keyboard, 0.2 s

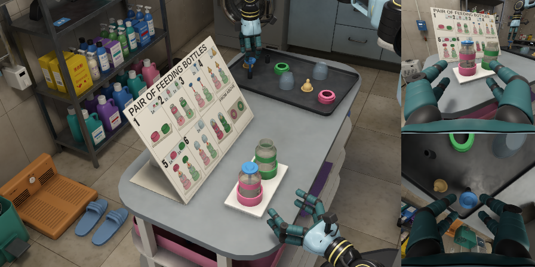R 126 722 1291, 0 100 0, 16 0 -99, 39, tips 19 -28 131, 19 27 131, -19 27 131, -19 -27 131. L 148 754 608, -60 0 80, 80 0 60, 72, tips 19 44 131, 19 -44 131, -19 -44 131, -19 44 131. Base. Camera 832, -5 64 76, 100 7 0

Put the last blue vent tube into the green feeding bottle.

R> f14
